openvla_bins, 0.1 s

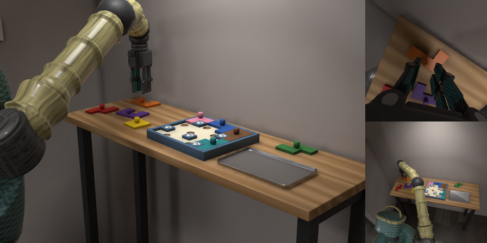R -160 -133 2100, 3 95 30, 84 14 -52, 32. Base. Camera 597, -1 -95 -31

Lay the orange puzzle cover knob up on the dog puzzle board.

126 127 130 128 127 127 74 128 128 128
